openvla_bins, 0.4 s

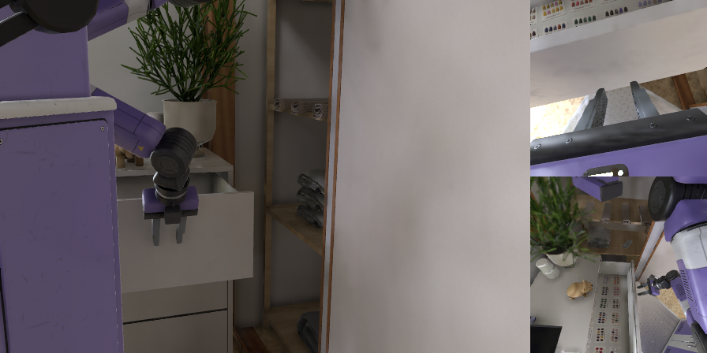R -221 138 1131, -18 71 68, 95 -6 31, 40. Camera 494, 2 -98 -20

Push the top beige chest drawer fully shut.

124 126 140 128 128 128 93
